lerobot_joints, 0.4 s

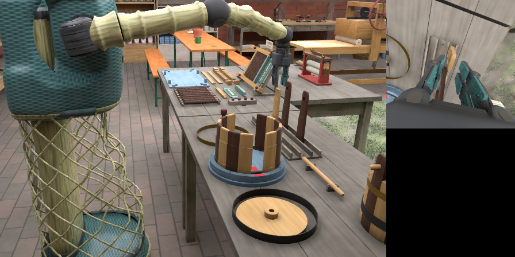R joints 102 -7 48 42 -48 -73 -56, 959 135 221, 0 0 -100, 100 8 0, 34. Torso joints 724. Base. Camera 329 -1619 666, 10 93 -36, 99 -11 1
{"j1.pos": 102.0, "j2.pos": -7.1, "j3.pos": 48.0, "j4.pos": 42.4, "j5.pos": -48.1, "j6.pos": -72.7, "j7.pos": -56.2, "grip.pos": 30, "t1.pos": 723.6, "forward.pos": 0.0, "left.pos": 0.0, "turn_left.pos": 0.0}

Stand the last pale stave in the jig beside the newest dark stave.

{"j1.pos": 100.3, "j2.pos": -7.5, "j3.pos": 47.0, "j4.pos": 42.0, "j5.pos": -48.2, "j6.pos": -71.0, "j7.pos": -56.2, "grip.pos": 30, "t1.pos": 723.6, "forward.pos": 0.0, "left.pos": 0.0, "turn_left.pos": 0.0}
